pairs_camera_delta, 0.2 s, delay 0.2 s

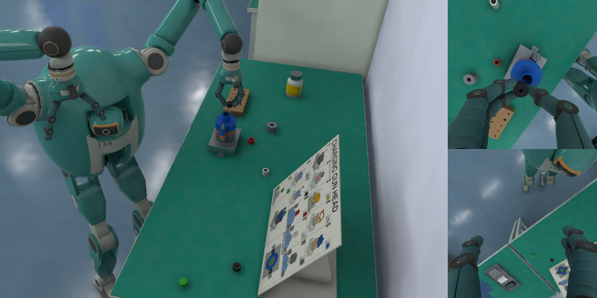R -396 -67 1109, -3 77 64, 75 -41 52, 126, tips 0 -75 146, 12 74 147, -12 74 147. L 21 -176 1569, -3 78 62, -97 11 -19, 16, tips 0 17 146, 12 -17 147, -12 -16 146. Base. Camera 1067, 3 -77 -64

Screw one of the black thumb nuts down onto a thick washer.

R: position x=+1 y=+0 z=+0 | L: position x=+1 y=+1 z=+0 rotation rx=+0.1 ry=+0.0 rz=+0.1 grip=-15 thumb thumb_x=+0 thumb_y=-10 thumb_z=-4 index index_x=+0 index_y=+9 index_z=-3 middle middle_x=+0 middle_y=+7 middle_z=-2 | base forward=+63 left=-58 turn_left=+7.8
